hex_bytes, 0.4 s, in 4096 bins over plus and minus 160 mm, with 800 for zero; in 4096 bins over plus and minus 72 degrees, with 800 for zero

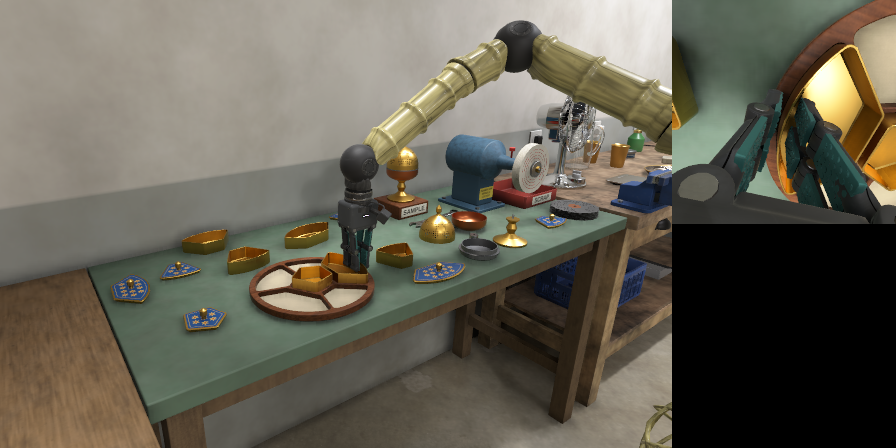R 45 457 1005, -2 100 -1, -82 -2 -58, 16. Base. Camera 499, 0 34 94, 100 1 0

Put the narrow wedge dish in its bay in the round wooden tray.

7EA7AA6577FC7F8762991800800800
